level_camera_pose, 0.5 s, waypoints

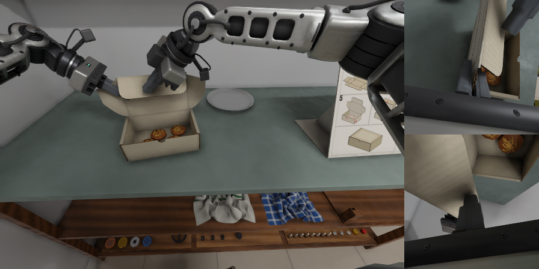R -146 185 393, -70 70 14, 22 40 -89, 0. L -224 219 421, 72 67 17, 23 0 -97, 3. Base. Camera 366, 0 67 74, 100 0 0
R464546348430570514522540411000 L444555355572567517523500403003 B500500500

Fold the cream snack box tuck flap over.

R464547349431570514523541411000 L444554356572567518524500403000
